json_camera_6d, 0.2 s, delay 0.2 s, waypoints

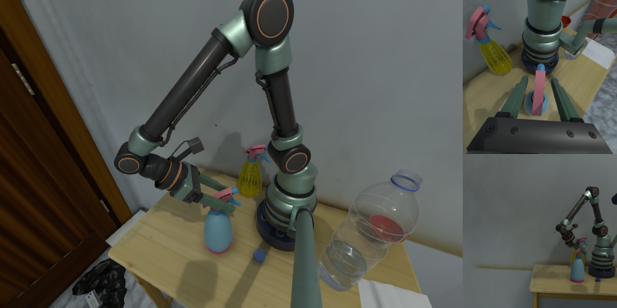R -12 111 436, 71 45 54, 25 56 -79, 50. Camera 524, 0 -82 -57
{"arm": {"position": [-0.012, 0.111, 0.436], "rotation": [0.658, -0.698, -0.283, 0.248, 0.555, -0.794], "gripper": 0.050}}

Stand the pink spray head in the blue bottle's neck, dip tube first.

{"arm": {"position": [-0.018, 0.087, 0.417], "rotation": [0.667, -0.691, -0.280, 0.244, 0.558, -0.793], "gripper": 0.050}}
